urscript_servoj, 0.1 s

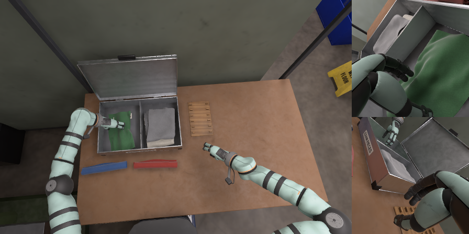R joints 103 96 -119 127 21 -2 70, 456 -240 962, 24 24 -94, 67 66 34, 28, tips 13 19 104, 18 60 105, 3 59 105. L joints 76 42 -58 43 139 -90 -56, 627 207 898, 5 0 -100, 0 100 0, 60, tips 13 -3 105, 18 -75 106, 3 -76 105. Torso joints 237. Base. Camera 298 -72 1891, 34 -3 -94, -9 -100 0
servoj([1.7902, 1.6797, -2.0726, 2.2102, 0.3666, -0.0367, 1.2147]) # right
rq_move(165) # right
set_thumb([0.013, 0.019, 0.104]) # right
set_index([0.018, 0.060, 0.105]) # right
set_middle([0.003, 0.059, 0.105]) # right
servoj([1.3213, 0.7273, -1.0095, 0.7565, 2.4289, -1.5639, -0.9727]) # left
rq_move(65) # left
set_thumb([0.013, -0.003, 0.105]) # left
set_index([0.018, -0.075, 0.106]) # left
set_middle([0.003, -0.076, 0.105]) # left
set_torso([0.237])
set_base([0.000, 0.000, 0.0000])

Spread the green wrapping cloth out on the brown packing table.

rq_move(166) # right
set_thumb([0.012, 0.018, 0.104]) # right
servoj([1.3278, 0.7354, -1.0089, 0.7435, 2.4554, -1.6119, -0.9493]) # left
rq_move(63) # left
set_index([0.018, -0.076, 0.106]) # left
